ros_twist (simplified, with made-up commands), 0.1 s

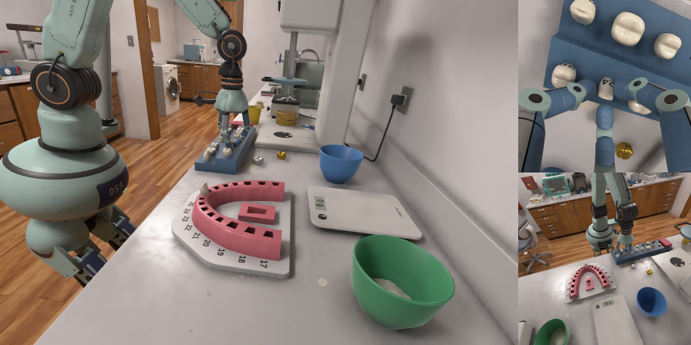R 406 47 78, 0 0 -100, 17 99 0, 19, tips 0 -18 147, 15 9 146, -15 9 147. Base. Camera 557 -659 326, -8 90 -43, 99 12 7

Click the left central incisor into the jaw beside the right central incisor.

twist: {linear: {x: 0.000, y: 0.001, z: -0.038}, angular: {x: 0.00, y: 0.00, z: 0.00}}
gripper: {position: 0.019}
thumb: {thumb_x: 0.000, thumb_y: 0.000, thumb_z: 0.000}
index: {index_x: 0.000, index_y: 0.000, index_z: 0.000}
middle: {middle_x: 0.000, middle_y: 0.000, middle_z: 0.000}
cmd_vel: {linear: {x: 0.000, y: 0.000}, angular: {z: 0.00}}
